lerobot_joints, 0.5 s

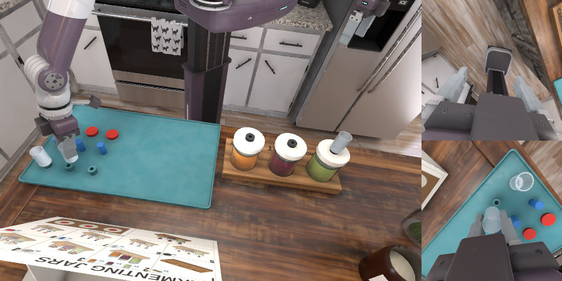R joints 83 64 23 53 0 28 -1, 131 -731 100, 2 -19 -98, -99 -14 0, 33. L joints -6 10 26 111 0 34 6, 384 152 300, 0 0 -100, 0 -100 0, 94. Torso joints 971. Base. Camera 664 -715 641, -46 45 -76, 63 77 8
{"right_j1.pos": 82.6, "right_j2.pos": 63.6, "right_j3.pos": 23.4, "right_j4.pos": 53.4, "right_j5.pos": -0.2, "right_j6.pos": 28.4, "right_j7.pos": -0.7, "right_grip.pos": 35, "left_j1.pos": -6.2, "left_j2.pos": 9.9, "left_j3.pos": 25.6, "left_j4.pos": 111.1, "left_j5.pos": -0.1, "left_j6.pos": 33.6, "left_j7.pos": 6.3, "left_grip.pos": 100, "t1.pos": 970.5, "forward.pos": 0.0, "left.pos": 0.0, "turn_left.pos": 0.0}

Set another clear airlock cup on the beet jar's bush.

{"right_j1.pos": 73.1, "right_j2.pos": 43.2, "right_j3.pos": 34.8, "right_j4.pos": 74.0, "right_j5.pos": 3.0, "right_j6.pos": 17.7, "right_j7.pos": -8.5, "right_grip.pos": 25, "left_j1.pos": -6.2, "left_j2.pos": 9.9, "left_j3.pos": 25.5, "left_j4.pos": 111.1, "left_j5.pos": 0.0, "left_j6.pos": 33.6, "left_j7.pos": 6.2, "left_grip.pos": 100, "t1.pos": 970.5, "forward.pos": -0.1, "left.pos": 0.0, "turn_left.pos": 0.0}
